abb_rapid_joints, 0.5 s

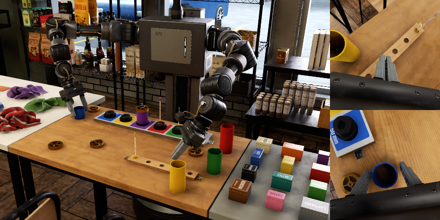R joints 102 61 -119 111 -48 10 66, 483 -325 35, 11 41 -91, 97 -26 -1, 68. L joints 95 25 -121 47 -35 39 73, 759 258 68, 28 -50 -82, -87 -50 0, 3. Torso joints 657. Base. Camera 1736 603 669, -86 -34 -38, -37 93 1
T_ROB_R: MoveAbsJ [102.1,61.2,-118.8,111.4,-48.4,10.1,65.6], vmax, fine, tool0;
T_ROB_R: g_MoveTo 67.9;
T_ROB_L: MoveAbsJ [94.5,25.2,-120.6,46.9,-34.6,38.6,73.4], vmax, fine, tool0;
T_ROB_L: g_MoveTo 2.5;
Set_torso [657.2];
Set_base [0.0,0.0,0.0];

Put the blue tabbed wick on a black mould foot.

T_ROB_R: MoveAbsJ [102.2,61.3,-118.8,111.5,-48.4,10.1,65.6], vmax, fine, tool0;
T_ROB_R: g_MoveTo 67.3;
T_ROB_L: MoveAbsJ [96.6,26.1,-120.0,50.1,-36.1,37.8,73.4], vmax, fine, tool0;
T_ROB_L: g_MoveTo 0.4;
Set_base [-0.1,0.0,0.0];
